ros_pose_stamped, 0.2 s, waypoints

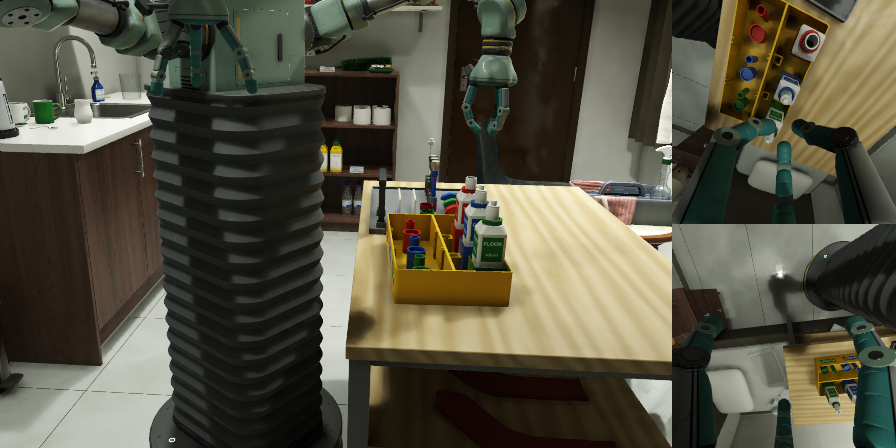R 339 -345 437, 0 0 -100, 0 100 0, 142, tips 0 -82 147, 71 41 147, -71 41 147. L 546 233 325, 0 -7 -100, -3 100 -7, 22, tips 0 19 147, 17 -10 147, -17 -10 147. Base. Camera 1130 -933 525, -62 72 -31, 75 66 1
right_pose: {position: {x: 0.3392, y: -0.3447, z: 0.4373}, orientation: {x: 0.000, y: -1.000, z: 0.000, w: 0.001}}
right_gripper: {position: 0.1421}
right_thumb: {thumb_x: 0.0000, thumb_y: -0.0818, thumb_z: 0.1467}
right_index: {index_x: 0.0707, index_y: 0.0408, index_z: 0.1467}
right_middle: {middle_x: -0.0707, middle_y: 0.0408, middle_z: 0.1467}
left_pose: {position: {x: 0.5464, y: 0.2326, z: 0.3252}, orientation: {x: -0.013, y: 0.999, z: -0.035, w: 0.002}}
left_gripper: {position: 0.0223}
left_thumb: {thumb_x: 0.0000, thumb_y: 0.0188, thumb_z: 0.1470}
left_index: {index_x: 0.0168, index_y: -0.0097, index_z: 0.1468}
left_middle: {middle_x: -0.0167, middle_y: -0.0095, middle_z: 0.1467}
base: {forward: 0.0000, left: 0.0000, turn_left: 0.000}

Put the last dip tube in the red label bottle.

right_pose: {position: {x: 0.3390, y: -0.3446, z: 0.4377}, orientation: {x: 0.000, y: -1.000, z: -0.001, w: 0.001}}
left_pose: {position: {x: 0.5442, y: 0.2524, z: 0.3311}, orientation: {x: -0.017, y: 1.000, z: -0.024, w: -0.001}}
left_gripper: {position: 0.0224}
left_thumb: {thumb_x: 0.0000, thumb_y: 0.0188, thumb_z: 0.1468}
left_index: {index_x: 0.0163, index_y: -0.0097, index_z: 0.1468}
left_middle: {middle_x: -0.0162, middle_y: -0.0092, middle_z: 0.1468}
base: {forward: 0.0002, left: -0.0001, turn_left: 0.000}
